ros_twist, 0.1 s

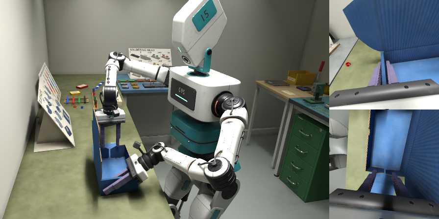R 426 -143 899, -1 -1 -100, 98 -18 0, 56. L 528 107 849, 83 -15 -54, -18 -98 -1, 17. Base. Camera 819 1014 1564, -47 -80 -36, -87 48 6

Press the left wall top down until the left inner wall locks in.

right_twist: {linear: {x: 0.000, y: 0.000, z: 0.000}, angular: {x: 0.00, y: 0.00, z: 0.00}}
right_gripper: {position: 0.055}
left_twist: {linear: {x: 0.002, y: -0.002, z: -0.007}, angular: {x: -0.05, y: -0.11, z: 0.00}}
left_gripper: {position: 0.017}
cmd_vel: {linear: {x: 0.000, y: 0.000}, angular: {z: 0.00}}
